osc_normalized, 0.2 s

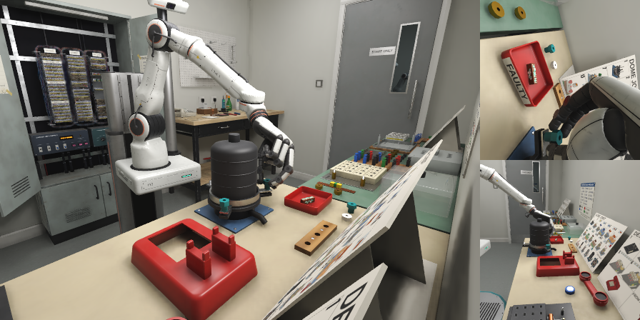R 631 152 88, 18 -55 -82, 94 33 -1, 20, tips 21 46 177, 34 87 179, 9 87 178, -14 57 94, -30 55 85. Base. Camera 1122 -361 361, -74 61 -29, 63 77 1

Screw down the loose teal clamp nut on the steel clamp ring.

[0.002, -0.003, 0.000, -0.009, 0.002, -0.220, 0.97, 0.006, 0.060, -0.022, -0.010, -0.029, -0.010, -0.002, -0.026, -0.017, 0.000, 0.000, -0.019, 0.003, 0.000, -0.022, 0.000, 0.000, 0.000]
